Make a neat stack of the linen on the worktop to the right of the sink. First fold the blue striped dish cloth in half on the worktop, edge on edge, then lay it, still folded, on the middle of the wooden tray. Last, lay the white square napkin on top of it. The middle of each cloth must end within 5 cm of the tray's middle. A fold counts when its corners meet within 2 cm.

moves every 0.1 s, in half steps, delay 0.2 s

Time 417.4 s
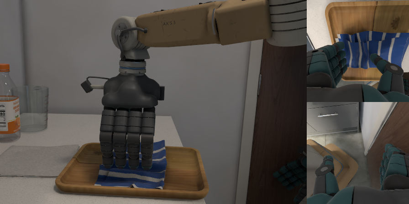C511 R651652565434575504509503600156t500404681i543593684m514593684r486593684l457593684e722537520 L486563429500600499505501600080t500554680i543449683m514449683r486449683l457449683e553485383

L496494513t500505500i500495500m500495500r500495500l500495500
L497496510t500510500i500491500m500491500r500491500l500491500
L501496506t500510500i500489500m500489500r500489500l500489500
Li500492500m500492500r500492500l500492500
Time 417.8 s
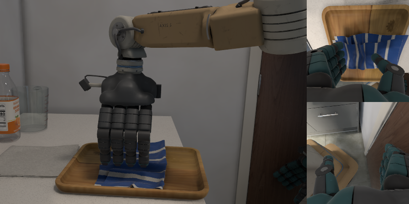C511 R651652565434575504509503600156t500404681i543593684m514593684r486593684l457593684e722537520 L485562432500600499505501600088t500559680i543445683m514445683r486445683l457445683e552488386

hold
hold
hold
L502502502
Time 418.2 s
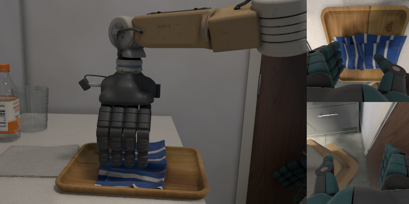C511 R651652565434575504509503600156t500404681i543593684m514593684r486593684l457593684e722537520 L484562432500600499505501600106t500567680i543436683m514436683r486436683l457436683e552488386

L500510502
L497518504
L497522506
L499518506
L500510502
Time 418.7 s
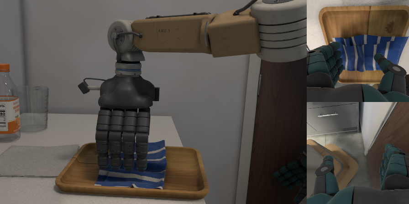C511 R651652565434575504509503600156t500404681i543593684m514593684r486593684l457593684e722537520 L483566433500600499505501600106t500567680i543436683m514436683r486436683l457436683e552492389

hold
L502498502
hold
hold
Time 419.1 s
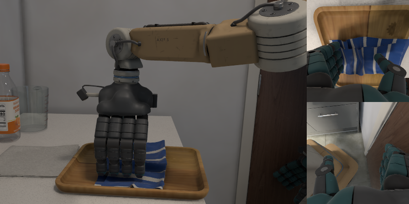C511 R651652565434575504509503600156t500404681i543593684m514593684r486593684l457593684e722537520 L483568434500600499505501600106t500567680i543436683m514436683r486436683l457436683e552494390

hold
L504500499
L504504499
L504508499
